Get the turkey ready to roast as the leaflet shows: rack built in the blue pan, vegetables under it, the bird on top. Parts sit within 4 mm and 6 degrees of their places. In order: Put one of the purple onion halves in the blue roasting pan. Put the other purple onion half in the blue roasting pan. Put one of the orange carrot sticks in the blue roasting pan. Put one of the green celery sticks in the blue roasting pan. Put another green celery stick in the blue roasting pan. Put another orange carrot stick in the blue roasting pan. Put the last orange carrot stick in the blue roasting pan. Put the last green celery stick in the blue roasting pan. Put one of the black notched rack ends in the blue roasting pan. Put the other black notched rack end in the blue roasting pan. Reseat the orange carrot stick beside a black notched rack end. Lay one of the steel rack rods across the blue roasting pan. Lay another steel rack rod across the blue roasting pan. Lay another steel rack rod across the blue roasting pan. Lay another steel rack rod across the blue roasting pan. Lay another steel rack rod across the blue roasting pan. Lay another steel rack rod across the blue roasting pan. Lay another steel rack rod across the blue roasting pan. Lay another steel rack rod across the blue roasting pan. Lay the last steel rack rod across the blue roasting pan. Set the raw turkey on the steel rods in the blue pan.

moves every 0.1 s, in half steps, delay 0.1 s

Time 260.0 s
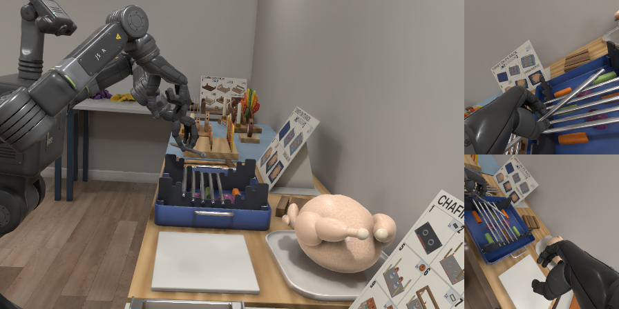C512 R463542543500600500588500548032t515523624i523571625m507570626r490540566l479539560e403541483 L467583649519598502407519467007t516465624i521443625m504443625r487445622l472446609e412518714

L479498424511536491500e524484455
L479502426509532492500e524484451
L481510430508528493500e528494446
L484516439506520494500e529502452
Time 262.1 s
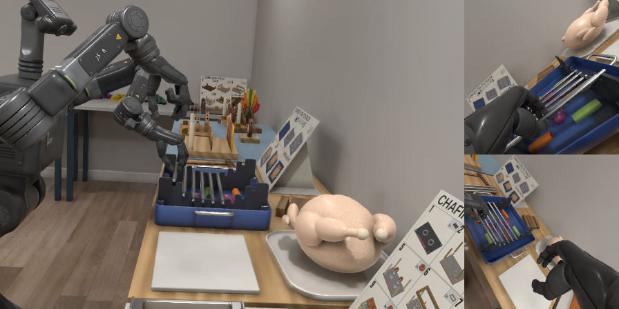C512 R463542543500600500588500548032t515523624i523571625m507570626r490540566l479539560e403541483 L462594626528596502404528498007t515465624i521443625m504443625r487445621l472446609e426521697

L499506498t500490496i499505498m500502499
L500502500503500501500t500496499i500502500m500501500r500501500e502496487
Lt500501500i500499500m500499500r500499500l500499500e499494491
L497498502t500501500m500498500r500498500l500498500
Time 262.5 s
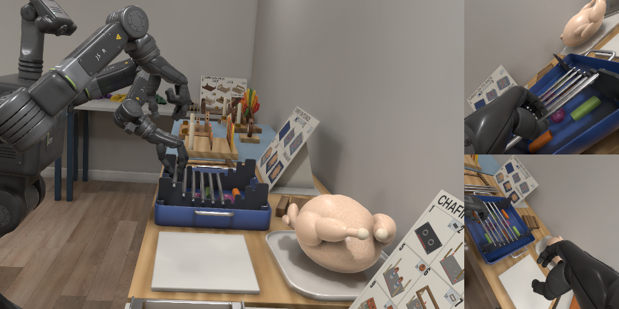C512 R463542543500600500588500548032t515523624i523571625m507570626r490540566l479539560e403541483 L462596625528596506404528499008t516465624i521442625m504443625r487445621l472446609e427521694

Lt500502500i500498500m500498500r500497500l500497500
Lt500502500i500498500m500497500r500497500l500497500
Lt500503500i500497500l500497500
Lt500501500
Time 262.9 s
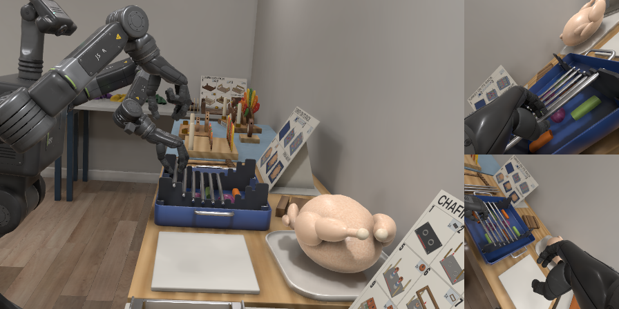C512 R463542543500600500588500548032t515523624i523571625m507570626r490540566l479539560e403541483 L462596626527596506404527500013t516468624i521440626m504441625r487442622l472443609e426521694

Lm500498500r500496500l500495500
L498490501m500499500l500493500
L499480503
L500466507500498500500l500497500
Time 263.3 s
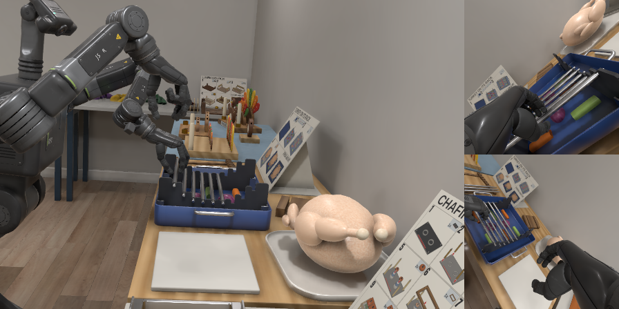C512 R463542543500600500588500548032t515523624i523571625m507570626r490540566l479539560e403541483 L462595625527596506404527500016t516469624i521438626m504438625r487439621l472438609e426521694

L499456514498494501500
L505454532495486503500
L511462549491478505500e472484538
L516474565490470506500e472490543
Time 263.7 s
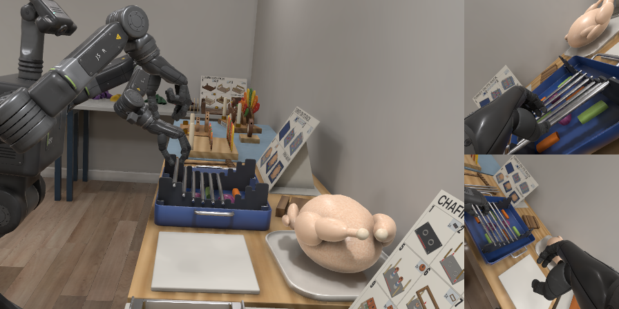C512 R463542543500600500588500548032t515523624i523571625m507570626r490540566l479539560e403541483 L463588628526596506404526495016t516469624i521438626m504438625r487438622l472435609e423517698

L518482576488466507500e472502547
L518490580488464507500e473508549
L518496580489464509500e474510546
L518498580489464509500e475512543
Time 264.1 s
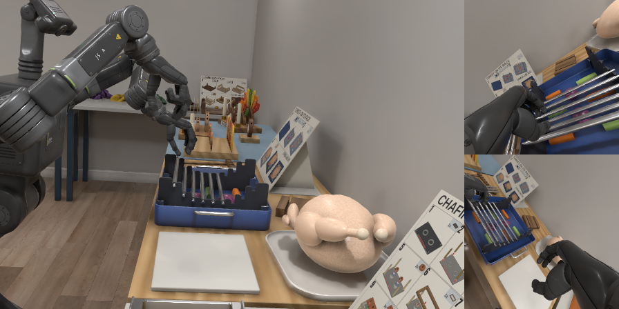C512 R463542543500600500588500548032t515523624i523571625m507570626r490540566l479539560e403541483 L466584643520598503406520471016t516469624i521438626m504438625r487438622l472435609e417517708

L518498580488464507500e474512542
L519498582488464507500
L519498582489464509500
L516498581489464509500
